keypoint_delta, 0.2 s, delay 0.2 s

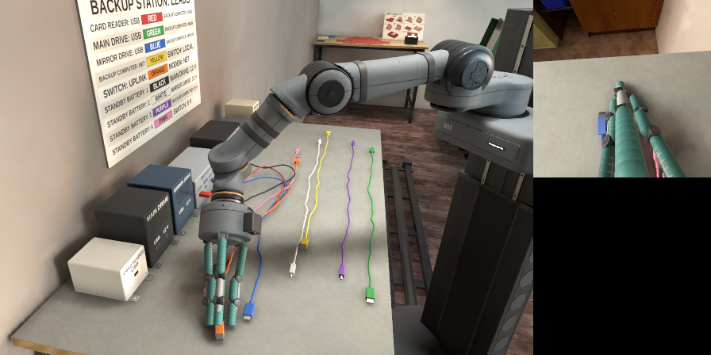R -76 529 503, -2 67 -74, -87 -37 -31, 28. Base. Camera 552, 1 45 89, 100 -1 0

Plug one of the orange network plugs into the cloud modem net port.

R499504500486495494513506504 B500500500
